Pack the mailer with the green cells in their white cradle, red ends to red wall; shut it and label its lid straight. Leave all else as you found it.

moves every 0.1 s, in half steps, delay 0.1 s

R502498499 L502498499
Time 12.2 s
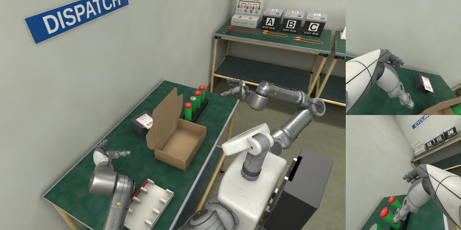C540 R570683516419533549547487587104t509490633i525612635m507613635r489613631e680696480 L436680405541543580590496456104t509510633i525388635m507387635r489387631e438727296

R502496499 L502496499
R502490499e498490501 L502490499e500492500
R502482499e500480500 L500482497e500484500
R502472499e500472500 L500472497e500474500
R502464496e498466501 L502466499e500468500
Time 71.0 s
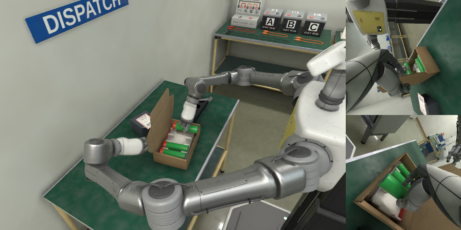C540 R509712466476595520471513405019t515526634i519575635m507548568r489547560e600671524 L458684410504562578400500506017t515472634i516426635m507453580r489457571e492638318

R471520509529502494500t509535487
R489538512517502496500t510535487
R503548513t510535487
R507550515501500502500t510535487
R507542515t510535487
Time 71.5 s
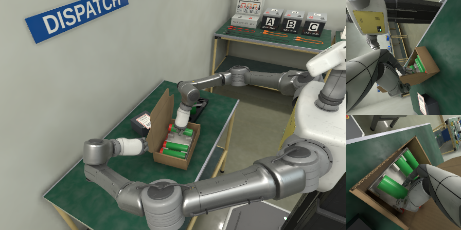C540 R504722470481591537471531409019t515526634i519575635m507548568r489547560e590667520 L458684410505562579400500506017t515472634i516426635m507453580r489457571e492638318

R506532510t510535487
R505522506t510535487
R504514505t510535487
Rt511535487
Rt511536487
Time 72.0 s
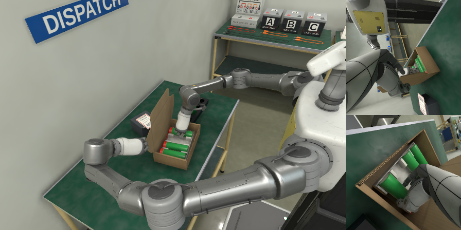C540 R505729473480591537471531409019t515526634i519575635m507548568r489547560e592672519 L458684410505562579400500506017t515472634i516426635m507453580r489457571e492638318

R504498499t511535487
Rt511535487i502468488
Rt511535487
R502498499500500500500t506519496i502483496
Rt500501500i503499500
R502496499t500499500i503500500
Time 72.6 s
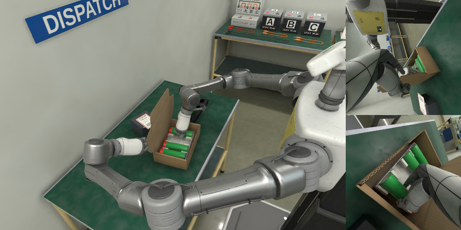C540 R505729473481591537472531409020t514525634i516575635m507548568r489547560e592672519 L458684410505562579400500506017t515472634i516426635m507453580r489457571e492638318

Ri502501500
R503496500
Rt500500499i501501500
R502492499t500499500
R500482494t500499500
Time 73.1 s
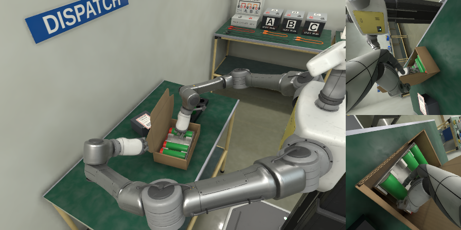C540 R505729472481591537471531409023t514523634i519577635m507548568r489547560e592672519 L458684410505562579400500506017t515472634i516426635m507453580r489457571e492638318

R499458493496502501500i497501500m500499512r500497511
R499428493489506502500t500503500i497499500
R506406510474512504500t501508499i499494499m500499508r500498506
R518396540457520505500t500501500i499499500m500500503r500500502
R529400570443526504500i499502500r500500501
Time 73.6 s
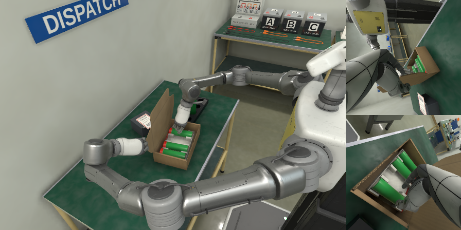C540 R504714471481594529466522408020t514526634i517577635m507547579r489544570e593667522 L458684410505562579400500506017t515472634i516426635m507453580r489457571e492638318

R534408592436530502500t499496501
R536424603436534497500
R537440610437534491500
R536458615437534486500
R534476616439536481500
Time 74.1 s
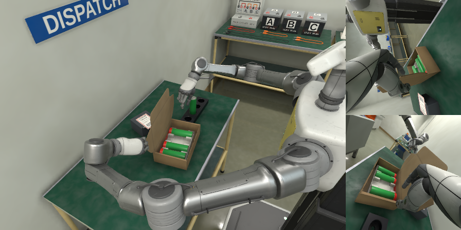C540 R513692493482596480442473423023t514523634i516578635m507547580r489544571e616671531 L459684410504562579400500506017t515472634i516426635m507453580r489457571e492638318

R533496614442536473500
R531514616444536466500
R527536611450534461500e493514492
R522556602454534455500
R517572583461532452500
